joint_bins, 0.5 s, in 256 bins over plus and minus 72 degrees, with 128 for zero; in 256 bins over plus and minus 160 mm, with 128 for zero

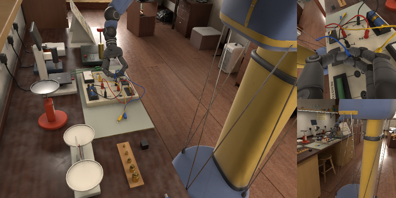R joints 66 61 -109 96 -28 28 142, 616 -279 829, -5 75 -66, 94 -18 -28, 0, tips 0 -10 158, 15 15 161, -15 2 157. Torso joints 892. Base. Camera 733 730 1431, -24 -77 -59, -97 23 9

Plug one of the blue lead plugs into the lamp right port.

128 128 128 127 128 128 127 0 128 128 128 128 128 128 128 128 128 128 128 128 128
